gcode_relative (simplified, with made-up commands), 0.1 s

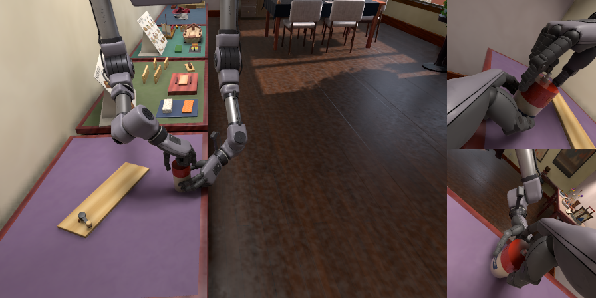R 378 -37 101, 0 0 -100, 8 100 0, 47, tips 14 3 124, 24 88 126, 5 43 72, -12 41 62, -27 39 57. L 374 -33 41, -18 -91 -38, -98 19 0, 54, tips 17 -14 124, 24 -84 126, 5 -83 126, -12 -43 56, -28 -40 51. Base. Camera 1152 -79 706, -79 20 -58, 24 97 -1

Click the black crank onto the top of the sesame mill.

T1 G91 G1 X0.2 Y-0.1 Z4.9 A0.0 B0.0 C0.0 S44.9
T1 M100 (thumb) 0.7 2.9 0.0
T1 M100 (index) -0.5 -2.4 0.0
T1 M100 (middle) 0.0 0.7 2.1
T2 G91 G1 X0.0 Y0.0 Z0.0 A0.0 B0.0 C0.0 S39.7
